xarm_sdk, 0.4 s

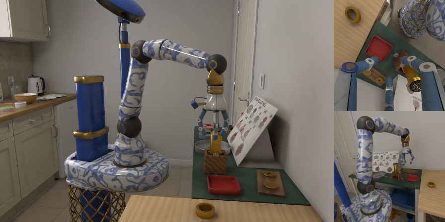R 463 -35 198, 0 -1 -100, -40 92 -1, 58, tips 0 -37 147, 32 18 147, -33 18 147. Base. Camera 716 -934 468, -44 88 -20, 89 45 0
arm.set_servo_cartesian([462.7, -34.8, 198.2, -179.6, -0.1, -156.5])
arm.set_gripper_position(348)
arm.move_thumb(0.0, -37.0, 147.0)
arm.move_index(32.0, 18.4, 146.9)
arm.move_middle(-32.6, 18.3, 147.0)
base.move(0.0, 0.0, 0.0)

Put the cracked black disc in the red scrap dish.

arm.set_servo_cartesian([445.0, 56.7, 219.8, -180.1, -0.3, -156.5])
arm.set_gripper_position(346)
arm.move_index(32.3, 18.5, 147.0)
arm.move_middle(-32.5, 18.1, 147.0)
